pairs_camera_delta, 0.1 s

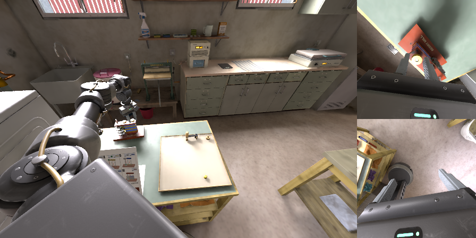R 613 273 207, 0 75 66, 82 38 -43, 110. L -333 4 894, 0 75 66, -71 47 -53, 36. Base. Head 35 41. Camera 1544, 0 -75 -66

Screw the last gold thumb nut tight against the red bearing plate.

R: position x=+0 y=+0 z=+0 | L: position x=-1 y=+0 z=+0 rotation rx=+0.0 ry=-0.1 rz=-0.1 | base forward=+0 left=+0 turn_left=+0.0
